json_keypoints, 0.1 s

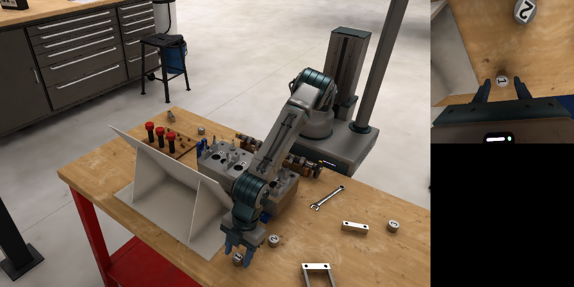R 744 113 32, 15 -1 -99, 2 100 -1, 51. Base. Camera 1190 402 783, -63 -52 -58, -64 77 0
{"arm": {"points": [725.7, 115.1, 150.8, 743.3, 77.9, 32.6, 744.5, 149.0, 31.8]}, "base": [0.0, 0.0, 0.000]}

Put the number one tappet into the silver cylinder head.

{"arm": {"points": [725.7, 115.5, 150.5, 743.5, 98.1, 32.1, 744.2, 129.2, 31.7]}}
